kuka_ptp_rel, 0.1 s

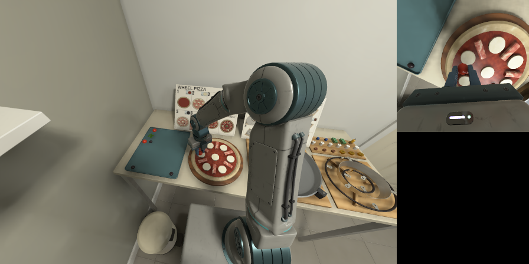R joints -11 22 23 121 -13 39 5, 417 207 79, 0 0 -100, 60 -80 0, 25. Torso joints 540. Base. Head 8 46. Camera 3 161 672, 68 9 -72, 13 -99 0

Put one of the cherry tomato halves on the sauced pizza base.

PTP_REL {A1 0.79, A2 -1.76, A3 0.13, A4 3.59, A5 0.49, A6 -1.99, A7 -0.63}
GRIP(24.2)
